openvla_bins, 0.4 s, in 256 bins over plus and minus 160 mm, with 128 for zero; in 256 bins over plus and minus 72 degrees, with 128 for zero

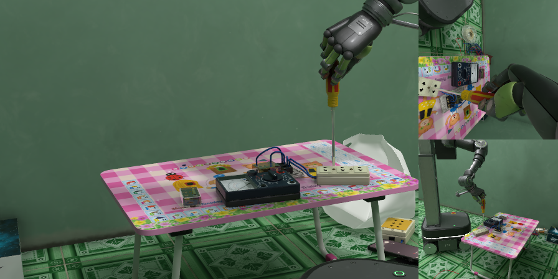R 255 -129 1394, -30 70 64, -70 30 -65, 16, tips 16 36 112, 25 66 113, 2 69 115, -12 46 59, -26 43 54. Camera 766, -5 -97 -26

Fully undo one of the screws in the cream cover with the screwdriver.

125 129 127 131 184 143 4 128 128 128 128 128 128 128 128 128 128 128 128 128 128 128
